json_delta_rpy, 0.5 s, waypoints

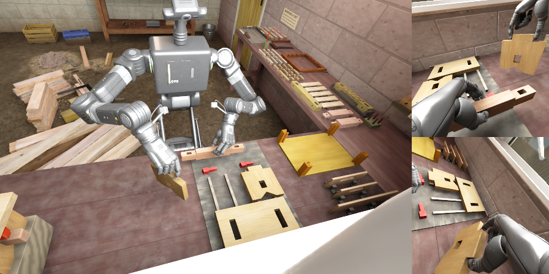R 598 -139 204, 7 -4 -100, 75 66 3, 44, tips 15 5 125, 15 85 125, 7 45 63, -10 42 56, -22 42 51. L 457 84 97, 8 -49 -87, -100 -1 -8, 21, tips 15 -27 124, 24 -63 125, 6 -63 126, -10 -43 56, -22 -42 51. Base. Camera 983 -146 792, -64 22 -73, 24 97 8

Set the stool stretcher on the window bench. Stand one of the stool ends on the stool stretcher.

{"right": {"position": {"x": -10.3, "y": -165.1, "z": 0.0}, "rotation": {"roll": 8.1, "pitch": 8.5, "yaw": -33.1}, "grip": 0.30, "thumb": {"thumb_x": 1.3, "thumb_y": 17.5, "thumb_z": -0.7}, "index": {"index_x": 1.1, "index_y": -17.0, "index_z": -1.7}, "middle": {"middle_x": 0.0, "middle_y": 0.1, "middle_z": 0.0}, "ring": {"ring_x": -0.4, "ring_y": -0.5, "ring_z": 0.4}, "little": {"little_x": 0.5, "little_y": -0.4, "little_z": 0.0}}, "left": {"position": {"x": 97.9, "y": -165.6, "z": 22.4}, "rotation": {"roll": 3.0, "pitch": 0.7, "yaw": 0.4}, "grip": 0.07, "thumb": {"thumb_x": 1.4, "thumb_y": -16.2, "thumb_z": -4.7}, "index": {"index_x": -1.0, "index_y": 6.8, "index_z": -2.4}, "middle": {"middle_x": -0.2, "middle_y": 8.0, "middle_z": -3.8}, "ring": {"ring_x": -0.1, "ring_y": -0.2, "ring_z": -0.1}, "little": {"little_x": 0.5, "little_y": 0.4, "little_z": 0.3}}}
